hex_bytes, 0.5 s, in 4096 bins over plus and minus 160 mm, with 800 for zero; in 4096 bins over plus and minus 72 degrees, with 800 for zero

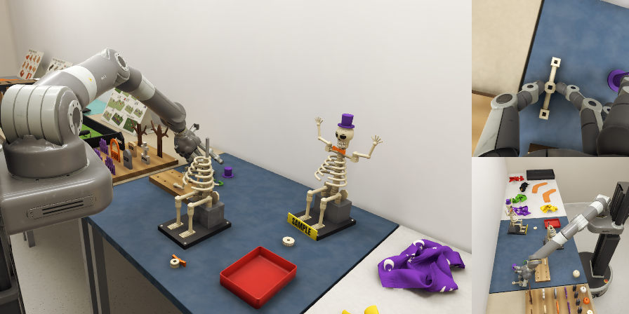R -149 610 1459, 30 88 37, 82 -5 -57, 20, tips 0 -23 176, 30 125 157, 0 20 179, -30 121 160. Base. Camera 636, 2 37 93, 100 -5 0

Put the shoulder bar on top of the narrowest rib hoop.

86988368381C8017D0FAB8008817D180075288780074D7BE80074689B800800800
